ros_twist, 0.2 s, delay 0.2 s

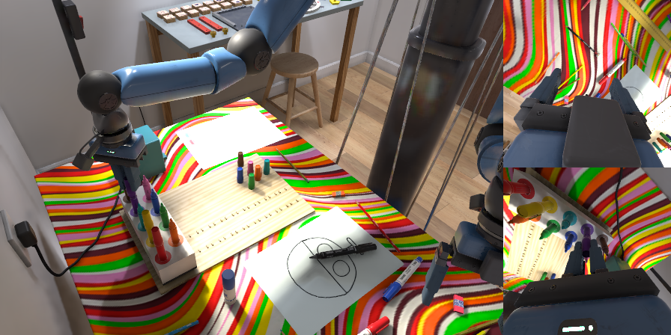R 642 -357 155, -1 0 -100, 47 -88 0, 15. L 507 281 203, 34 9 -94, 26 -97 0, 94. Base. Camera 905 205 711, -57 -47 -67, -64 77 0

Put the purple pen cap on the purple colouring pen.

right_twist: {linear: {x: 0.000, y: 0.000, z: 0.000}, angular: {x: 0.00, y: 0.00, z: 0.00}}
right_gripper: {position: 0.026}
left_twist: {linear: {x: 0.000, y: 0.000, z: 0.000}, angular: {x: 0.00, y: 0.00, z: 0.00}}
left_gripper: {position: 0.094}
cmd_vel: {linear: {x: 0.000, y: 0.000}, angular: {z: 0.00}}
